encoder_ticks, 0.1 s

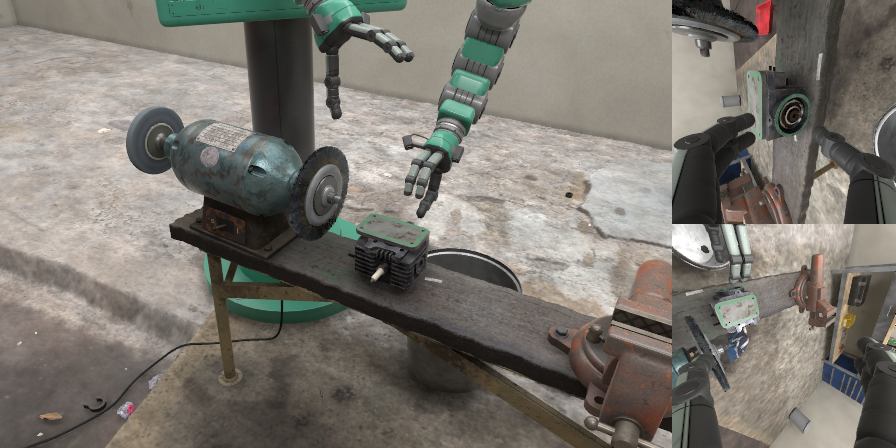R joints -22 12 9 37 4 -16 -31, 588 14 769, 65 27 -71, 58 44 69, 126, tips 0 -85 140, 12 84 141, -12 84 140. L joints 26 27 -11 30 -47 -24 -16, 575 131 531, 55 -62 -56, -37 42 -83, 63, tips 0 40 145, 12 -40 147, -12 -40 146. Camera 1404 -304 1059, -81 26 -53, 31 95 0
1794,2182,2149,2464,2088,1871,1700,126,0,-85,140,12,84,141,-12,84,140,2344,2359,1923,2386,1519,1775,1867,63,0,40,145,12,-40,147,-12,-40,146

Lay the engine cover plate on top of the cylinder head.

1794,2182,2149,2464,2089,1871,1700,126,0,-85,140,12,84,141,-12,84,140,2401,2343,1909,2398,1475,1771,1866,64,0,41,145,12,-40,146,-12,-41,146
